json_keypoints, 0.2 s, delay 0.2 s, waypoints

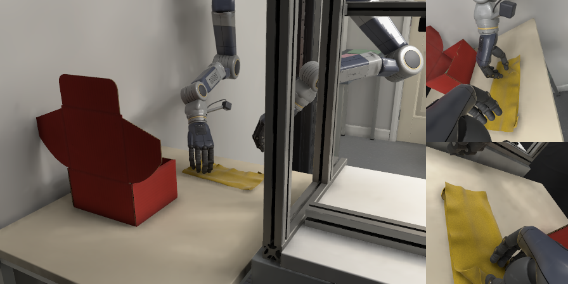R 401 -101 19, -2 -2 -100, 75 66 -3, 18, tips 15 31 124, 21 64 125, 4 66 125, -13 62 122, -28 64 109. L 340 93 103, 0 0 -100, -47 88 0, 39, tips 15 -20 124, 21 -74 125, 4 -74 125, -13 -75 122, -28 -76 109. Base. Camera 1452 559 549, -81 -49 -34, -51 86 -3
{"right": {"points": [403.3, -98.5, 138.7, 387.0, -113.5, 19.3, 415.7, -88.3, 18.3], "thumb": [15.4, 31.5, 123.7], "index": [20.9, 63.5, 124.9], "middle": [4.2, 65.7, 124.8], "ring": [-12.6, 61.6, 121.9], "little": [-27.7, 63.5, 108.9]}, "left": {"points": [340.3, 92.6, 222.8, 326.3, 119.0, 102.8, 354.3, 66.7, 102.7], "thumb": [14.8, -19.8, 124.1], "index": [21.2, -74.1, 125.5], "middle": [3.9, -74.0, 125.5], "ring": [-12.7, -75.2, 121.9], "little": [-28.0, -76.5, 109.2]}, "base": [0.0, 0.0, 0.000]}

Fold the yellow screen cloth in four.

{"right": {"points": [403.3, -98.5, 138.9, 386.2, -114.2, 19.4, 416.4, -87.7, 18.4], "thumb": [15.5, 29.0, 124.2], "index": [20.9, 64.7, 124.8], "middle": [4.2, 64.7, 125.7], "ring": [-12.6, 65.3, 121.8], "little": [-27.7, 66.7, 109.0]}, "left": {"points": [340.3, 92.7, 223.2, 326.5, 118.8, 103.2, 354.5, 66.9, 103.2], "thumb": [15.0, -20.2, 124.2], "index": [21.2, -73.3, 125.4], "middle": [4.0, -74.1, 125.4], "ring": [-12.6, -75.3, 121.8], "little": [-28.0, -76.6, 109.2]}, "base": [0.4, 0.3, 0.001]}
